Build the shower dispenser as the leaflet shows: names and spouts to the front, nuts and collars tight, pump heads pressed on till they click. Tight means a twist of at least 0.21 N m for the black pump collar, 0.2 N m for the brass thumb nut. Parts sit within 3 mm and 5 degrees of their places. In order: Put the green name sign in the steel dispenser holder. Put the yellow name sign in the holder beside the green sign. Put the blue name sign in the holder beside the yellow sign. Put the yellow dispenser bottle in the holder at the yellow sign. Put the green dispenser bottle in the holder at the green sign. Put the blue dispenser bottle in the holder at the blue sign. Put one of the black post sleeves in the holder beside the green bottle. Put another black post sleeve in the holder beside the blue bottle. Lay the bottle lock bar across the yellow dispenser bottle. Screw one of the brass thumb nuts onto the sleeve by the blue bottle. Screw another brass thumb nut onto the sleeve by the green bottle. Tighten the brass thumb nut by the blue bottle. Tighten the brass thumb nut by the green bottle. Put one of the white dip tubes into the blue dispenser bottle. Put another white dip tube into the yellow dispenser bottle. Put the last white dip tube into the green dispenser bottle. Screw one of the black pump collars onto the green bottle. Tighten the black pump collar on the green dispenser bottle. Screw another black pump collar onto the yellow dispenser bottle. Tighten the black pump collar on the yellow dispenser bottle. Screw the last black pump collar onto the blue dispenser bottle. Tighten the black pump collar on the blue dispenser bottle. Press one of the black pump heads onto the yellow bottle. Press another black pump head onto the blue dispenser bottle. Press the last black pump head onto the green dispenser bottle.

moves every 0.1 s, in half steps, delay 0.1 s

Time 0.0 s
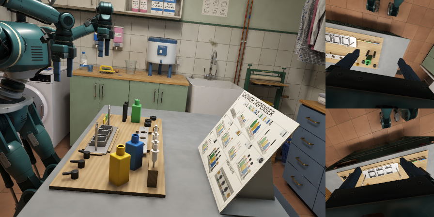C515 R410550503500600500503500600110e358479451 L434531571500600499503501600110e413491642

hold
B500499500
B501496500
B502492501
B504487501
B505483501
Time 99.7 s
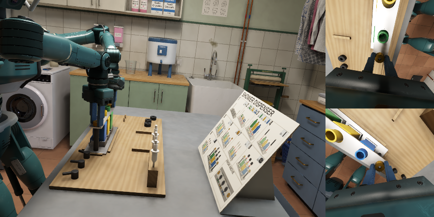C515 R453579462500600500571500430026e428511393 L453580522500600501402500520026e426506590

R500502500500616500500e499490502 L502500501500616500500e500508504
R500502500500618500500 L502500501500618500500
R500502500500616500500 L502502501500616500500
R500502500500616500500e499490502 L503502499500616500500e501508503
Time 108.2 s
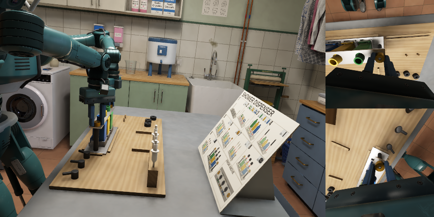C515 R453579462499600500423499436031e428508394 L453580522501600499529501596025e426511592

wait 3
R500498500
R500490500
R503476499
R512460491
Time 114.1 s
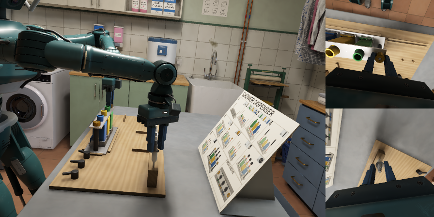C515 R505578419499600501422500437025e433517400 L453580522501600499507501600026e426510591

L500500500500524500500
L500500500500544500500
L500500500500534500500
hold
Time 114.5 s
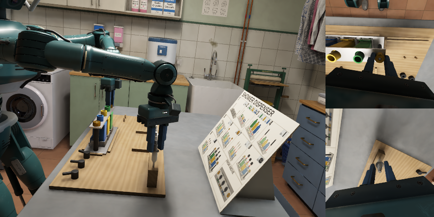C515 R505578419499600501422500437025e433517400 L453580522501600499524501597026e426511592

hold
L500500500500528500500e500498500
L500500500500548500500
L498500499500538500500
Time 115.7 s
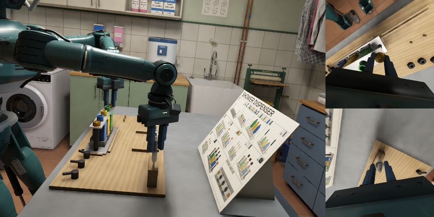C515 R505578419499600501422500437025e433517400 L453580522500600499568500573026e427512592

hold
hold
hold
L500500500500492500500e498492499
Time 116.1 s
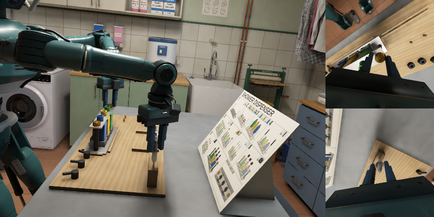C515 R505578419499600501422500437025e433517400 L453580522500600499568500573036e427512592

L500500500500462500500e498490499
L500500500500428500500
L500500500500412500500
L500500500500416500500
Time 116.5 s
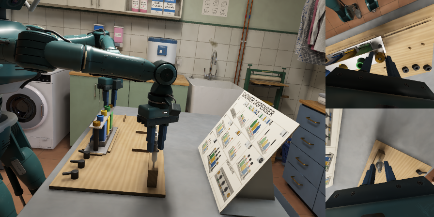C515 R505578419499600501422500437025e433517400 L453580522501600499546501589036e426511592

L500500500500448500500
L500500500500482500500
hold
hold
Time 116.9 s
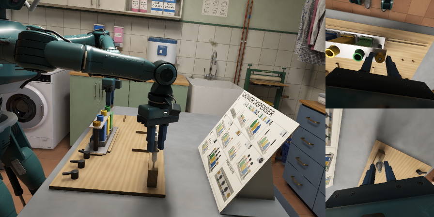C515 R505578419499600501422500437025e433517400 L453580522501600499507501600036e426510591

L500500500498500499464
hold
hold
hold
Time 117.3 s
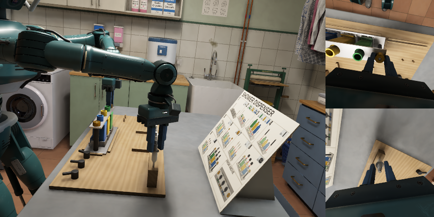C515 R505578419499600501422500437025e433517400 L453580522501600499507501600026e426510592

L500500500500514500500
L500500500500538500500e500494496
L500500500500542500500
L500500500500524500500
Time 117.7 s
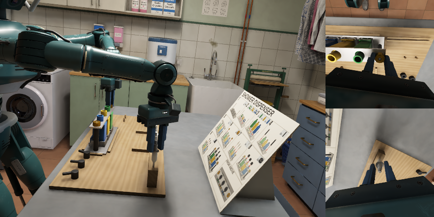C515 R505578419499600501422500437025e433517400 L453580522501600499523501597026e426510592

hold
hold
L500500500500534500500
L500500500500568500500
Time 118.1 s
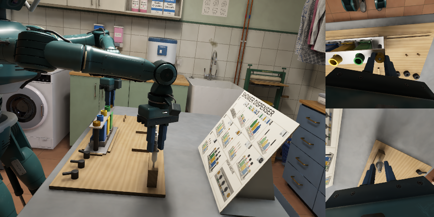C515 R505578419499600501422500437025e433517400 L453580522501600499531501595026e426510592

L500500500500580500500
L500500500500574500500
L500500500499546502500
hold
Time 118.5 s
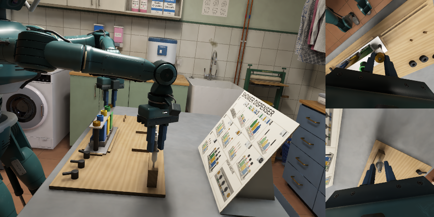C515 R505578419499600501422500437025e433517400 L453580522500600499575500566026e426512592

L500500500500504500500
hold
R500500500502500501474 L500500500500502500521
hold
R500500500500500500500
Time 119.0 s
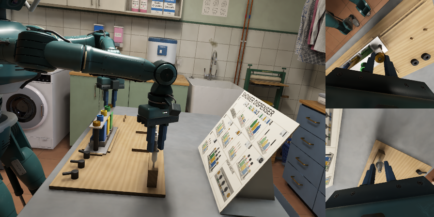C515 R505578419499600502422500437025e433517400 L453580522500600499577501564026e426512592

hold
hold
hold
R500498500
R500490500
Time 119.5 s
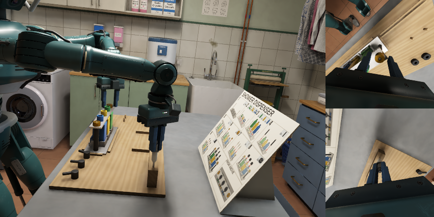C515 R505578419499600502422500437011e433517400 L453580522500600499578501563047e426512592

R500478500
R500458500
R500440500 L500498500
R499430502 L500488500
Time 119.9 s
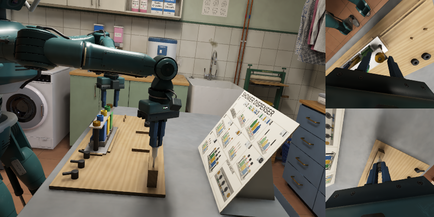C515 R505573419499600502422501437011e433515400 L453580522500600499578501563047e426512592

R496426507 L502474501500498500500
R486414515 L506458510500486500500e490472506
R476406525500502500500 L513448521500468500500e484468511
R462410541 L525458540500442500500
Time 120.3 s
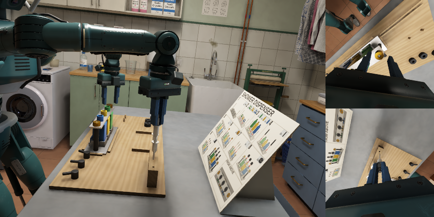C515 R504556421499600502422500437011e432508401 L454575523500600499575501567047e425509593

R451422557500502500500 L536476558500418500500
R436452574500504500500 L542490566500404500500
R422478586 L545496570502398501500
R415494594501504503500e481476489 L546496571502394501500e481496521
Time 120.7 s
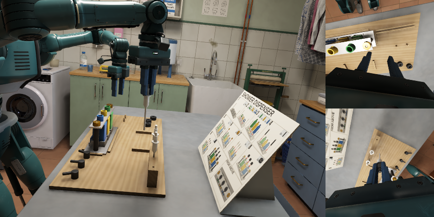C515 R493540432500600501421501439011e427499398 L461569534501600498528501596047e420507598

R413498597501506503500 L545496570500394500500e480490518
R412500599502506501500 L544496572500396500500
R412502599502504501500 L544498572500396500500
R413502597502504501500 L545498570500396500500
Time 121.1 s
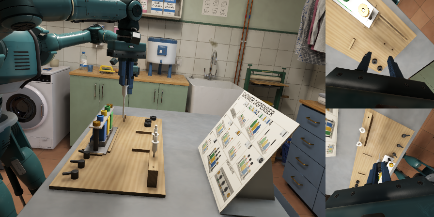C515 R474539453500600500419500442011e424494397 L471568550500600499451501587047e417506602

R417504595502504501500 L546496571500396500500
R427516580501504503500 L544496567500400500500e501496498
R447528559 L539498560502410501500
R471532534 L529498545502432501500
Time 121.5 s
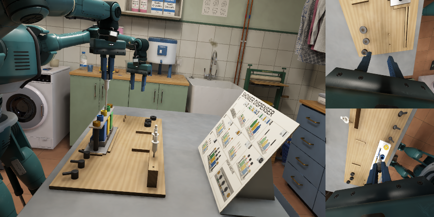C515 R456541472500600499417500444011e426490403 L481567565500600498404501527047e416507603

R490526513 L518498529500456500500
R496514502 L510498515501478498500
R499504502
hold
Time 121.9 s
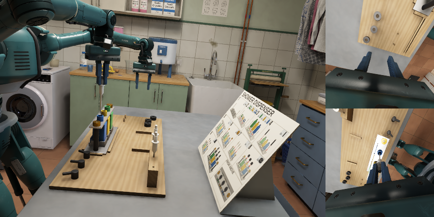C515 R452546476499600500417499444011e427491405 L485567572501600499400500491047e416507603

hold
hold
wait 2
R501506498
R501516498
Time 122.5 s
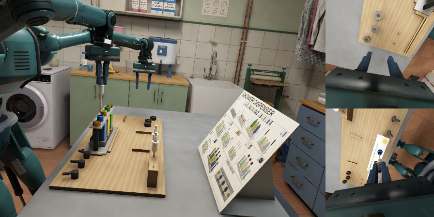C515 R453546476499600500417499444011e427491406 L486567572501600499400501491047e416507603

R501538498501502498500
R500556500e506516497
R498568499e509520501
R500572500
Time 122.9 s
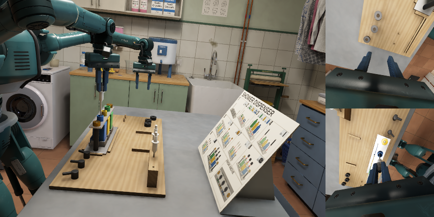C515 R453553476500600500416500445011e428493405 L486567572501600499400501491047e416507603

R500566500
R500552500
R500544500
R500538500
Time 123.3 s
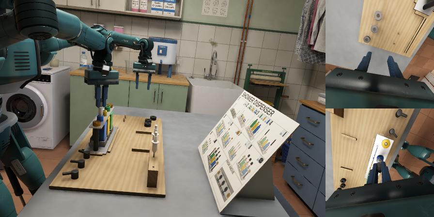C515 R453567476500600500416500445011e431499405 L486567572501600499400501491047e416507603

R500528500
R500518500
R500508500
hold
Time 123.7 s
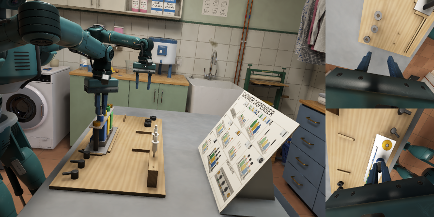C515 R453574476500600500416500445011e432502406 L486567572501600499400501491047e416507603

hold
R500500500500500500515
hold
hold
hold
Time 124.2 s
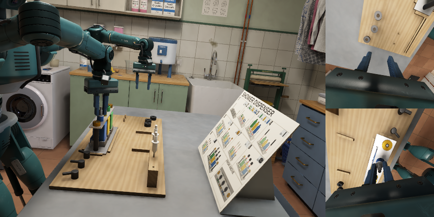C515 R453574476500600500416500445023e432502406 L486567572501600499400501491047e416507603

hold
hold
R500494500
R500484500
R503466499
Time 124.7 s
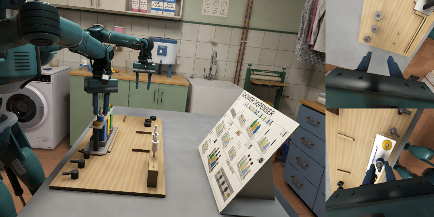C515 R453573476500600500416500445026e432502406 L486567572501600499400501491047e416507603

R505444496
R519436483500498500500
R544444465
R569464445
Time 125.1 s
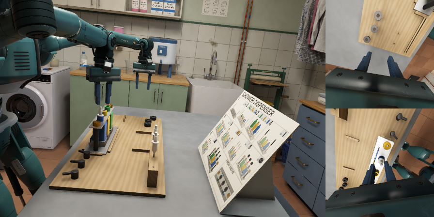C515 R456562474500600500417500445026e430498404 L485567572501600499400501491047e416507603

R589486431500498500500
R600498420500496500500
R602502416
R601506418498496499500
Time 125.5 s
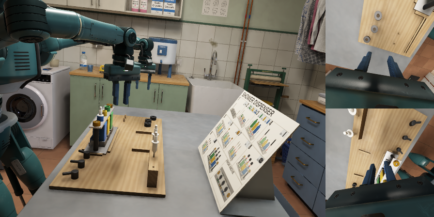C515 R475558458499600501418500443026e428500399 L486567572501600499400501491047e416507603

R600514420
R595524426498498499500
R587536430498498499500
R568536447
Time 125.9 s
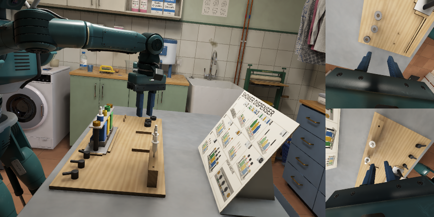C515 R496562442499600502419500441026e432506402 L485567572501600499400501491047e416507603

R542528469499498497500
R521516487
hold
R502502501
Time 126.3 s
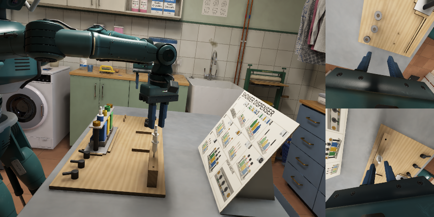C515 R504567436499600502420501441026e435511406 L485567572501600499400501491047e416507603

hold
hold
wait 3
R500510500
R500524500
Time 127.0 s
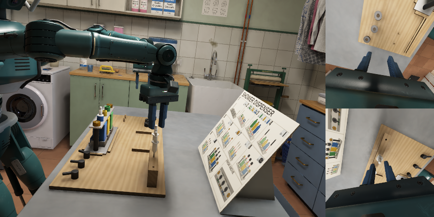C515 R505567436500600502420501441026e435511406 L485567572501600499400501491047e416507603

R501540498499500502500
R501548498
R500540500
R500524500
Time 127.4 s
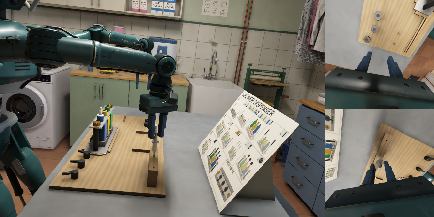C515 R505576436499600501419500441026e436515407 L486567572501600499400501491047e416507603

R500510500
hold
hold
R500500500500500500474
hold
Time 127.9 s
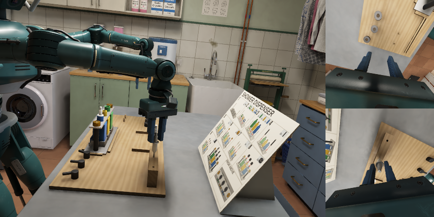C515 R505578436499600501419500441026e436516407 L486567572501600499400501491047e416507603

hold
hold
hold
hold
R500494500
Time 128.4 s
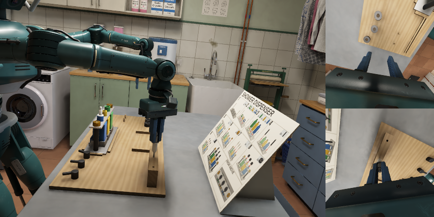C515 R505578436499600501419500441011e436516407 L485567572501600499400501491047e416507603

R500484500
R500468500e500476504
R500450500e497468505
R499434502e497468505
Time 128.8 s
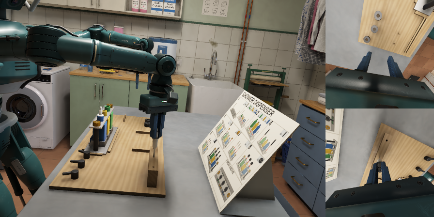C515 R505573436499600501419500441011e436514407 L486567572501600499400501491047e416507603

R498428503
R492418509
R483408520
R469406533
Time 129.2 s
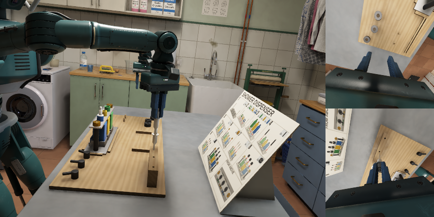C515 R503556437499600501420500441011e435507408 L486567572501600499400501491047e416507603

R456416548500498500500
R441436565
R427466580
R420488590
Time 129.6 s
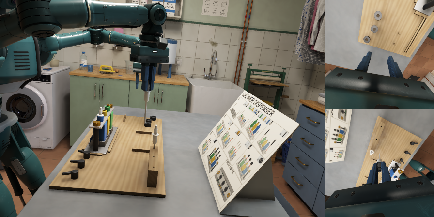C515 R492540449500600501420500440011e431497407 L485567572501600499400501491047e416507603

R416496597
R413500597
R413502597
R413502597502498501500e500474535
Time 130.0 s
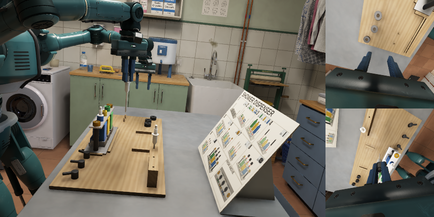C515 R474539469500600500420500440011e429492408 L485567572501600499400501491047e416507603

R414500596
R421508588
R439522569
R459532546
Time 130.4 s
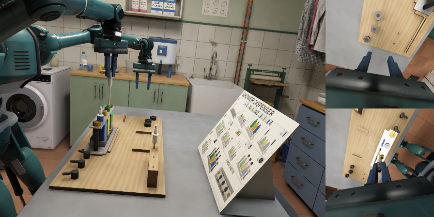C515 R456540488500600500421500439011e429487417 L485567572501600499400501491047e416506603

R480530523
R493520508
hold
hold
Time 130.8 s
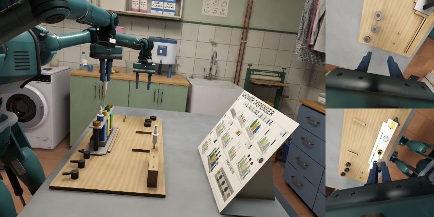C515 R452546493499600500421499439011e431488421 L486567572501600499400501491047e416506603

hold
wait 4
R500506500
R503516499499500502500
R503538499
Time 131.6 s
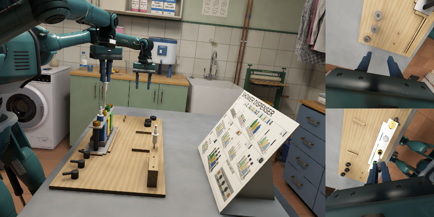C515 R452547493499600500421499439011e431488420 L485567572501600499400501491047e416506603

R500558500
R500568500
R500572500
R500564500
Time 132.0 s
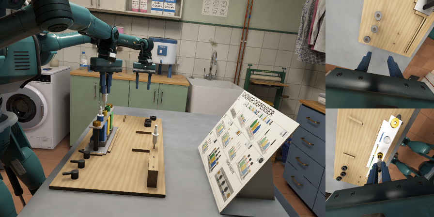C515 R453559493499600500421499439011e434493421 L485567572501600499400501491047e416506603

R500554500
R500544500
R500538500
R499530502
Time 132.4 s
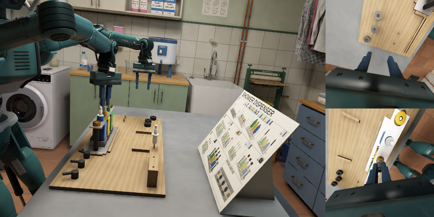C515 R453571493499600500420499439011e436499421 L485567572501600499400501491047e416506603

R500518500
R500508500
hold
hold
R500500500498500499515
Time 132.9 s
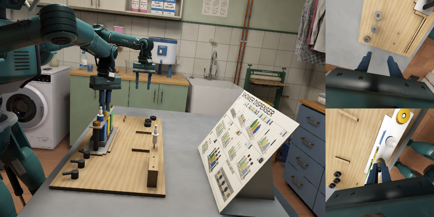C515 R453574493499600500420499439011e437501422 L485567572501600499400501491047e416506603

hold
hold
hold
hold
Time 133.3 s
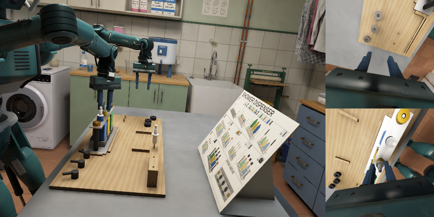C515 R453574493499600499420499439026e437500422 L485567572501600499400501491047e416506603

hold
R500494500
R500484500
R501466498
R505444496
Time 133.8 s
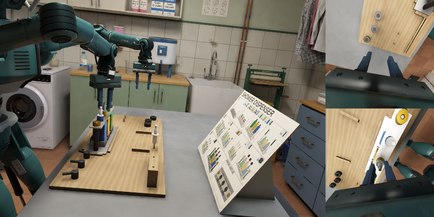C515 R453572493499600499420499439026e436500422 L486567572501600499400501491047e416506603

R521436484
R543444467500498500500
R566464446502496501500
R588484429502494501500
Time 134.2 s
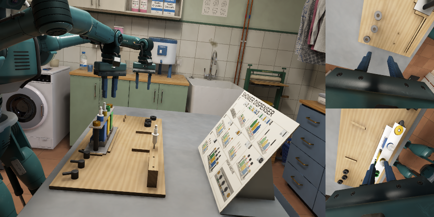C515 R459559488499600499421499438026e434496419 L485567572501600499400501491047e416506603

R598502420
R602508416498496499500
R601514418498494499500
R602522421500494500500
